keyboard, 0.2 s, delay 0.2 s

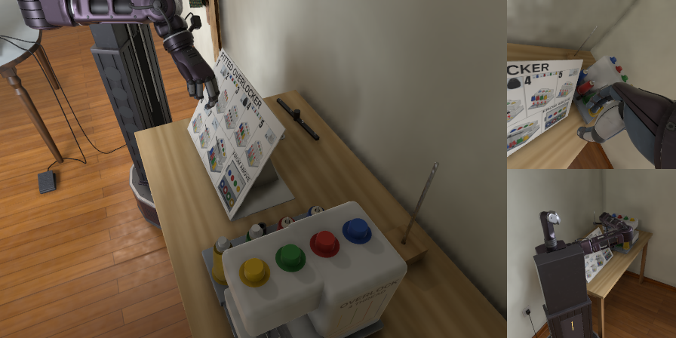R -125 462 674, -7 100 -3, 72 3 -70, 34, tips 13 16 104, 20 63 105, 5 63 105, -9 34 56, -18 33 50. Base. Camera 769, -2 72 70, 100 2 0

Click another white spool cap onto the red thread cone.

> a1 B 50 5 -1.9
